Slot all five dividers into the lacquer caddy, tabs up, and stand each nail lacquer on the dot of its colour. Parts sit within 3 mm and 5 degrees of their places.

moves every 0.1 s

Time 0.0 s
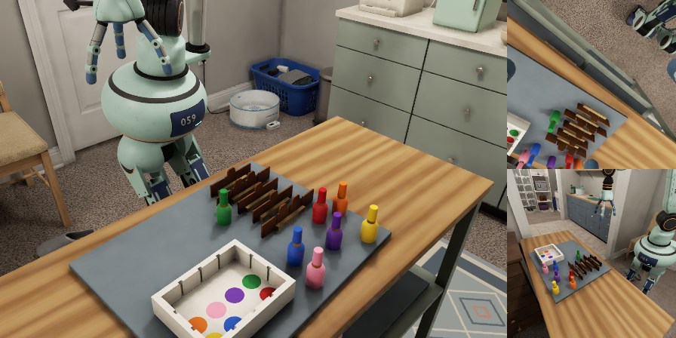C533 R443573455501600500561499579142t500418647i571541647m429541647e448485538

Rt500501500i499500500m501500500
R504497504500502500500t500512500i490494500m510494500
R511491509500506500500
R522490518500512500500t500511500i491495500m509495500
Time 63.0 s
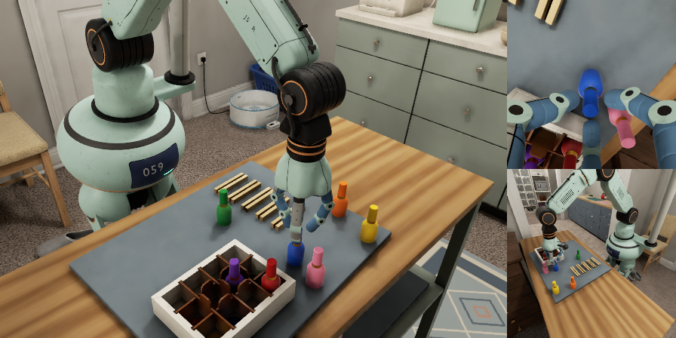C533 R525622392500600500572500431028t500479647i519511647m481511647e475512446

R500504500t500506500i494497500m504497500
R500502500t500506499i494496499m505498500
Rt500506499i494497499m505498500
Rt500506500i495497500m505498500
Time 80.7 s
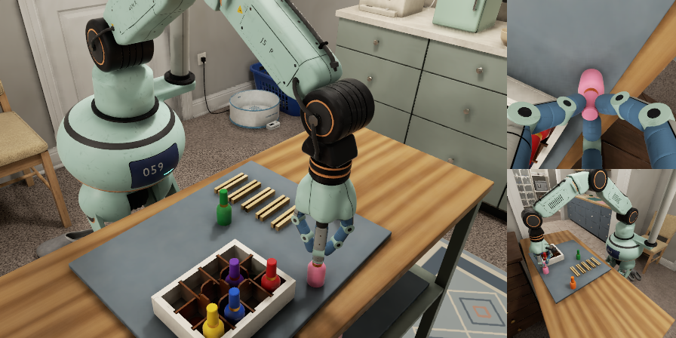C533 R533623380500600500573500431011t500486646i511506646m489507646e480523438

R500492500
R500482500
R499469500
R496457499t500510496i489495494m512492493
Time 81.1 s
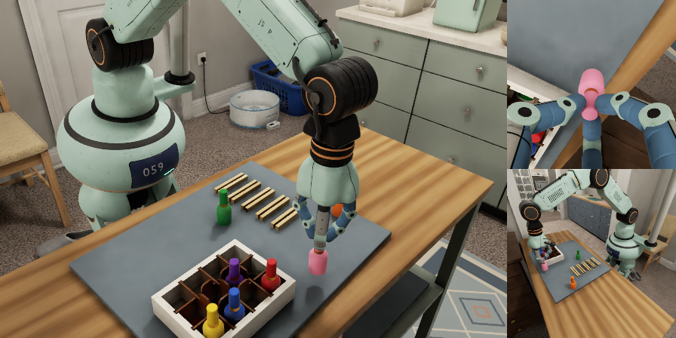C533 R532613380501600500573499431011t500486646i511506646m489507646e479520440

R486452495500502500500t500511495i487494493m514491492
R474455490500505501500t500512494i486493492m515490491
R462465484500507501500t500513494m516489490
R454477480500509501500i486492492
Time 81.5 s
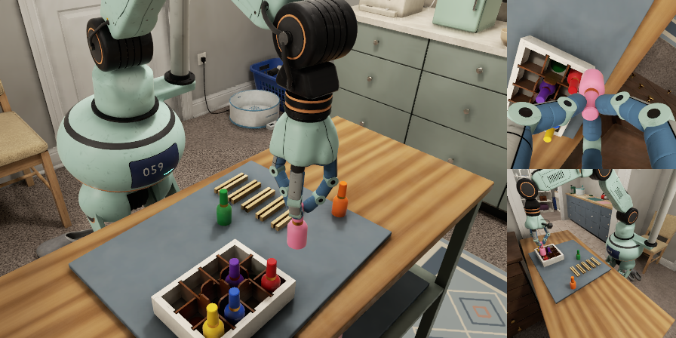C533 R519596374500600499567499426010t500486646i511506646m489507646e471511443

R449488478500510501500
R450498479500509501500
R453507480500508501500
R458515482500508501500
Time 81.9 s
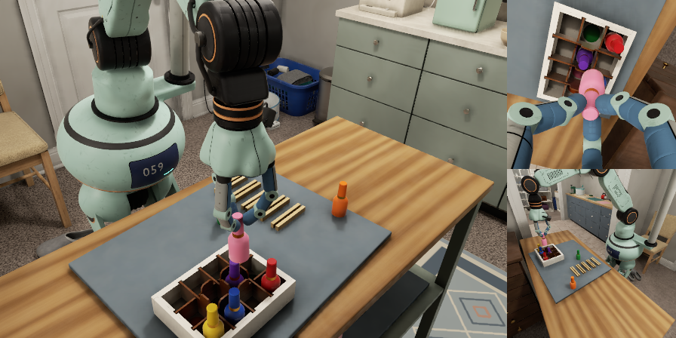C533 R498596366499600499556500417010t500486646i511506646m489507646e461507440

R471524487499505501500t500509495i490495495m511492493
R484529493499503501500
R494525498t501510495i489494494m513491492
R499516499t501511494i487493492m515490491
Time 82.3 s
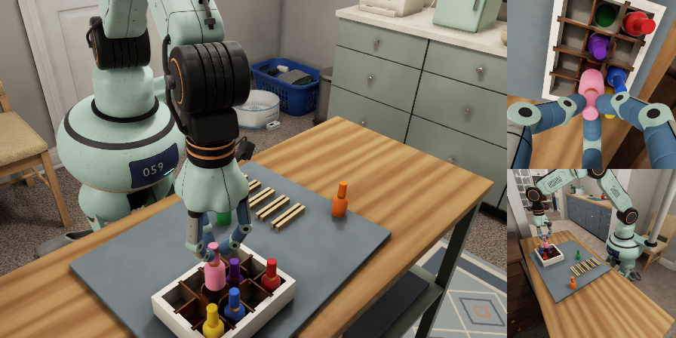C533 R491607363498600499552500415011t500486646i511506646m489507646e459509437

R500508500t501509496i490495495m511492493
Rt501509496
Rt501509496
Rt501509496
R500500500
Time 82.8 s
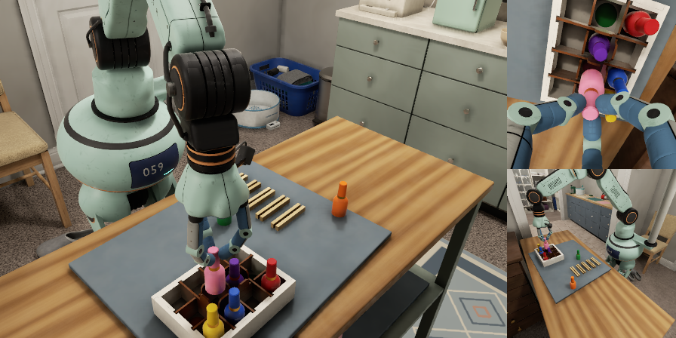C533 R491608363498600499552500415011t500486646i511506646m489507646e459510436

R500503500501500500500
R500507499502500500500
R500514499
R499520499
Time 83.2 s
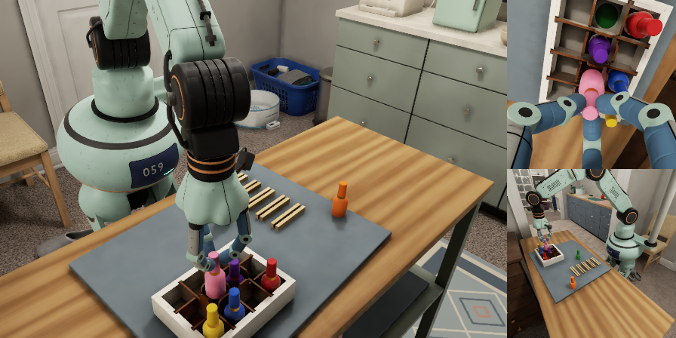C533 R491611363498600500552501415011t500486646i511506646m489507646e460512435

R500522500
R500521500
R500516500
R500510500t501507496i493497496m509493495
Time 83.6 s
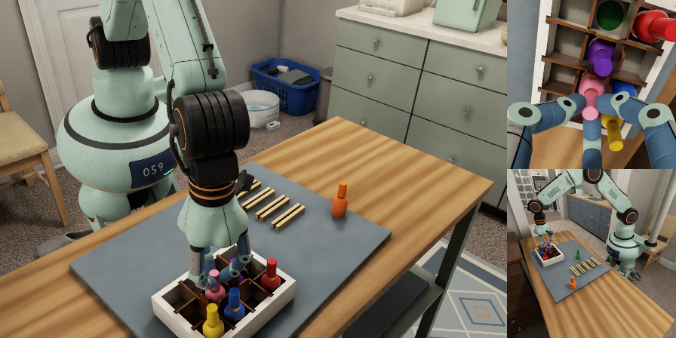C533 R491620363498600501552502415011t500486646i511506646m489507646e461515432

R500505500t500502499i497499499m503498499
Rt500499500i501501500m499501500
R500501500t500497500i503502500m497502500
hold
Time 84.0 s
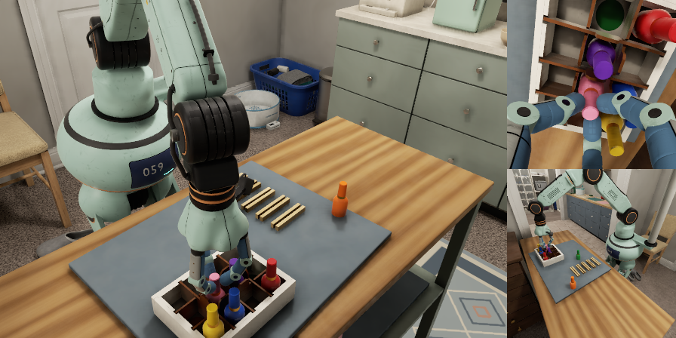C533 R491621362498600500552501415014t500484647i513507646m488508647e461516432

Rt500498500
Rm498501500
R500499501
R500492501i501500500
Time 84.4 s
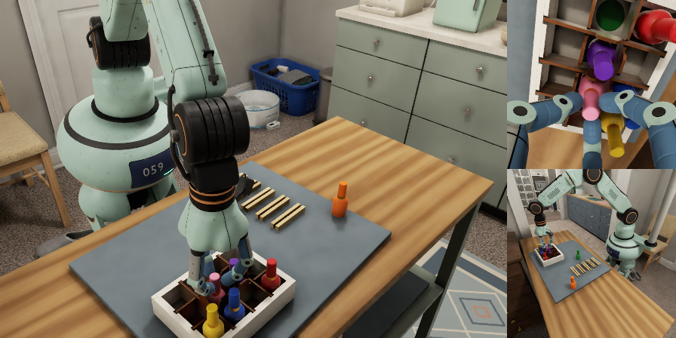C533 R491621363498600501552501415019t500482646i514508646m485509646e461516432

R500484502t500496500i504502500m495502500
R499476511500498500500
R499473522500497500500i504502501
R500480537500495500500
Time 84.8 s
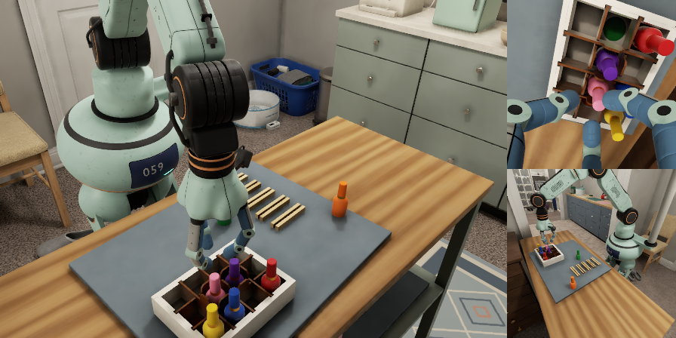C533 R491611370499600500555501417027t500478647i518510646m481511646e459509437

R500492549500494500500
R499498553501493500500
R499500555501493500500
R500501555500493499500
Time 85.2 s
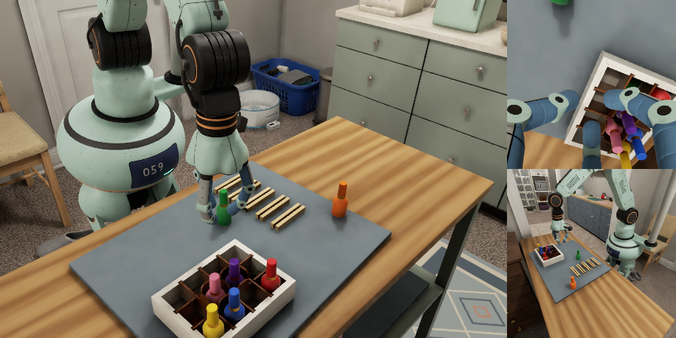C533 R491610393499600499564500423028t500478646i519511647m481511647e457497452

R500503555500493499500
R499511553501493500500
R499518549501493500500
R500518536501495500500
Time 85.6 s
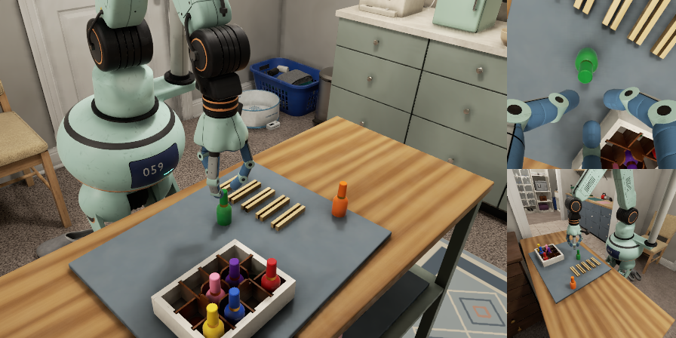C533 R491615414500600499571500429028t500478646i519511647m481511647e455491464

R500513522501497500500
R500508511
hold
hold
hold
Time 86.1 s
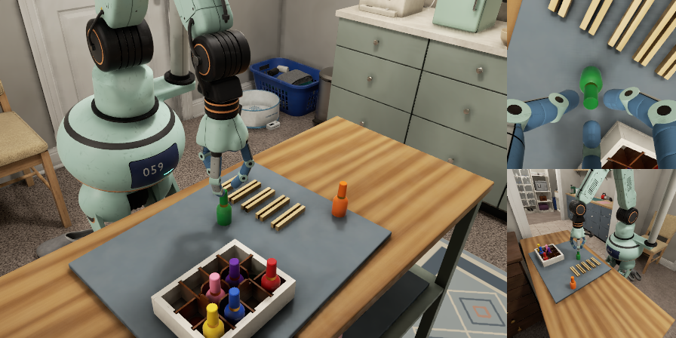C533 R491618420500600500573500431028t500478646i519511647m481511647e455490465

R500504499500500499500
R499509499
R499510499
R500509500t500505500i495497500m504497500
